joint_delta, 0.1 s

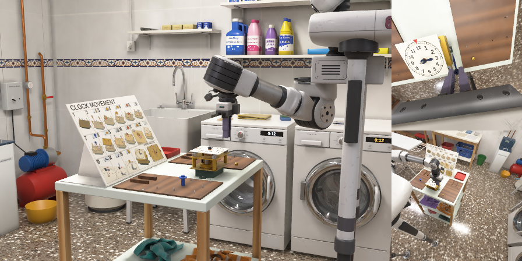R joints -55 109 77 133 68 86 102, 562 -90 130, 1 0 -100, -3 -100 -1, 11. Torso joints 623. Base. Camera 53 1456 403, 37 -91 -16, -93 -38 0

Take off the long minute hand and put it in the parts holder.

R595473542525549480393489 B500500500
